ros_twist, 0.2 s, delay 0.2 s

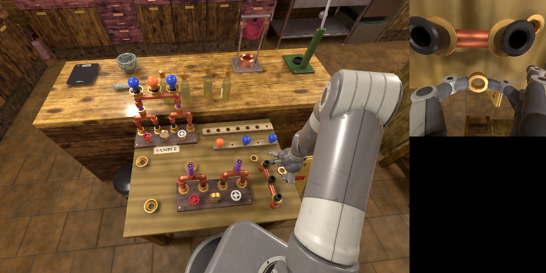R 540 75 43, 1 0 -100, 79 62 1, 32, tips 0 -28 157, 30 109 169, 0 27 159, -30 110 169. Base. Head 32 55. Camera 1 195 921, 48 30 -82, 53 -85 0

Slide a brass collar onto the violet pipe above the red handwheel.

twist: {linear: {x: -0.001, y: 0.000, z: 0.233}, angular: {x: 0.00, y: 0.00, z: 0.00}}
gripper: {position: 0.018}
thumb: {thumb_x: 0.000, thumb_y: -0.005, thumb_z: 0.005}
index: {index_x: 0.000, index_y: -0.018, index_z: 0.007}
middle: {middle_x: 0.000, middle_y: 0.005, middle_z: 0.005}
ring: {ring_x: 0.000, ring_y: -0.015, ring_z: 0.008}
cmd_vel: {linear: {x: 0.000, y: 0.000}, angular: {z: 0.00}}
head: {pan: 0.00, tilt: 0.00}
